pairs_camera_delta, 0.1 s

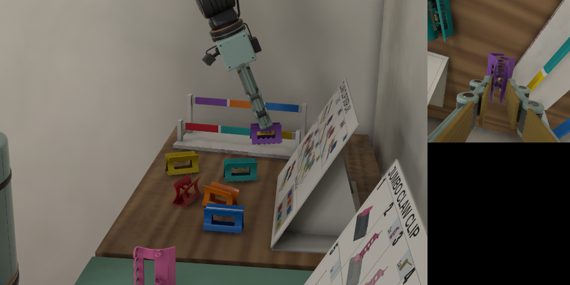R 129 -66 1873, 38 87 31, -8 -31 95, 25. Camera 1386, 1 -96 -29

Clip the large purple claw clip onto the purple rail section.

position x=-24 y=-37 z=+28 rotation rx=+0.1 ry=+3.6 rz=+0.1 grip=-1
